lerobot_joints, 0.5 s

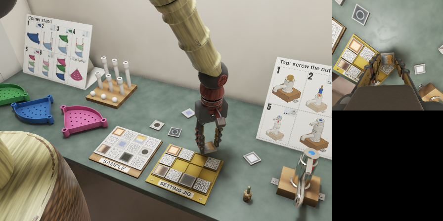R joints 54 43 32 77 1 28 -74, 389 -498 61, 0 0 -100, 32 -95 0, 43. Torso joints 429. Camera -285 -439 773, 76 9 -64, 7 -100 -6
{"j1.pos": 54.4, "j2.pos": 43.3, "j3.pos": 32.2, "j4.pos": 76.8, "j5.pos": 0.5, "j6.pos": 27.6, "j7.pos": -73.7, "grip.pos": 33, "t1.pos": 428.8}

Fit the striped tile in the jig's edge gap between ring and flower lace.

{"j1.pos": 54.7, "j2.pos": 39.8, "j3.pos": 35.4, "j4.pos": 81.7, "j5.pos": 0.3, "j6.pos": 23.1, "j7.pos": -113.7, "grip.pos": 29, "t1.pos": 428.8}
